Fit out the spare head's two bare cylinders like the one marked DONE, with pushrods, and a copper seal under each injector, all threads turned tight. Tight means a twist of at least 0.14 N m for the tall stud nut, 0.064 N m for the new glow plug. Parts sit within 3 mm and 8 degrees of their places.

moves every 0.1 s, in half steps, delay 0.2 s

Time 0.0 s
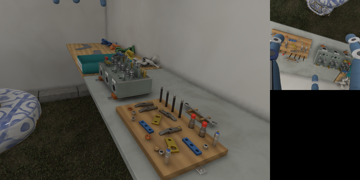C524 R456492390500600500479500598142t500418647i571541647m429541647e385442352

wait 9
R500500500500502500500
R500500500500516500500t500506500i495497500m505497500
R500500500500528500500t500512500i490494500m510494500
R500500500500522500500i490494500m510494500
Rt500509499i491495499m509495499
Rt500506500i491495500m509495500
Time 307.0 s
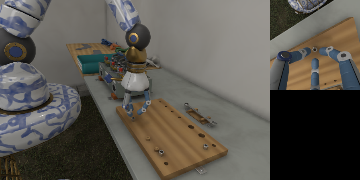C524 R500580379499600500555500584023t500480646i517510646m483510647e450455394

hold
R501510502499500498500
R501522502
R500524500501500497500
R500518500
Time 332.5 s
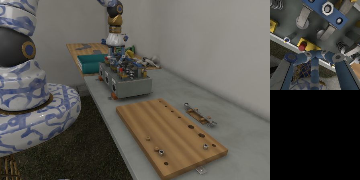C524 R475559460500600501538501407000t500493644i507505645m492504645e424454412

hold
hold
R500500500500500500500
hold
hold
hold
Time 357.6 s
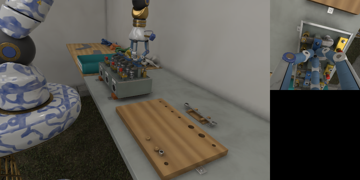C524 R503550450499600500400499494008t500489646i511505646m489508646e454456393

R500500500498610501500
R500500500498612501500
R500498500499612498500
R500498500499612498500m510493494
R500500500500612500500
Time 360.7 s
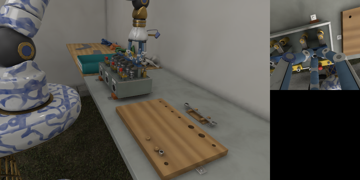C524 R503550450500600500471500404009t500488646i510506646m487506646e435459415

R500496500500396500500i503502500m498502500
R500498500500388500500t500497500e510494486
R500500500500386500500i503502500
R500500500501386502500
R499500498501386502500t500499500i502501500m500501500
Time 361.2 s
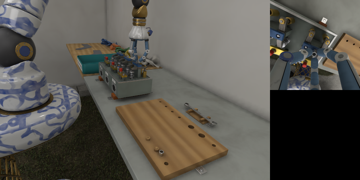C524 R503549450500600499545500411016t500484646i513508646m485507646e438457411

R499500498503386501500t500499500
R500500500503386501500
R501498502500386500500
R500498500500388500500
R500500500500388500500
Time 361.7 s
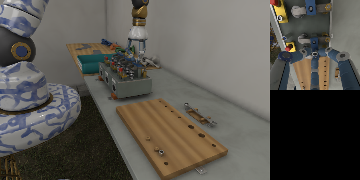C524 R502549450500600500600500494019t500482646i515509646m485508646e442456406

R502500499501386502500
R500500500501386502500
R500500500500386500500
R500500500500386500500
R500500500501388502500
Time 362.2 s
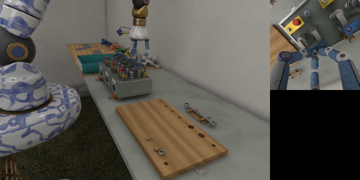C524 R503549450499600500556500583020t500482646i515509646m485508646e445455401

R500500500501388502500
R499498498502386499500e508500489
R500498500502386499500
R500500500500386500500
R500500500501386502500
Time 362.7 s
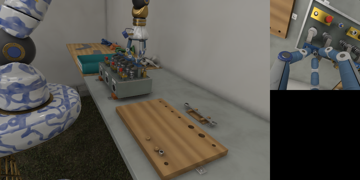C524 R503549450499600500457500590020t500482646i515509646m485508646e448455398

R500500500501386502500
R499500498500386500500
R500500500502394499500
R500500500502434499500
R500500500500474500500
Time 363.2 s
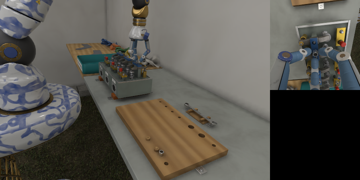C524 R503549450499600499400499509020t500482646i515509646m485508646e452456394

hold
hold
R499498498500502500500t500502500i499499500m501500500
R500498500500504500500t500505500i497498500m503499500
R500500500500506500500
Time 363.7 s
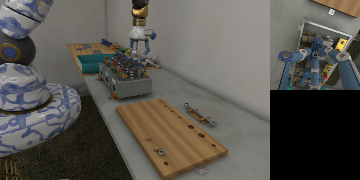C524 R503549450500600500402500478020t500482646i515509646m485508646e453456393

R500500500500510500500t500505500i497498500m503498500
R500500500500528500500t500505500i496498500m503498500
R500500500500550500500t500505500m503498500
R500500500500578500500t500499500i496498500m499500500
R499500498500600500500t500503498i497498498m503498498
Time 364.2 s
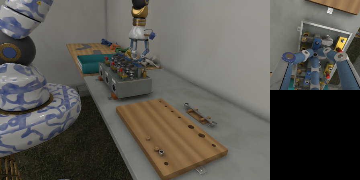C524 R503549450500600500401500489011t500488647i512507646m488507646e453456393

R500500500500612500500t500507496i492495495m508495495
R500500500500614500500t500512494i487493492m513492492
R500500500497614499500t500507496i492496495m507495496
R500504500498614501500t500502499i496498498m503498499
R502504499498614501500i495498497m504498498
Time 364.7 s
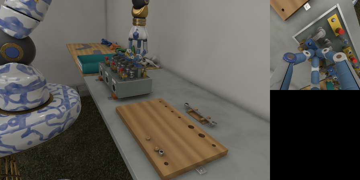C524 R503549450500600500428499570002t500493645i509504645m492505644e450455396

R502504499500614500500t500503499i494497497m505497498e484500522
R502504499499614498500i492497496m506496497
R502504499499614498500t500504498i491496495m507496496
R502504499498614501500t500505497i490495494m508495495
R502504499498614501500t500506497i489495494m509495495
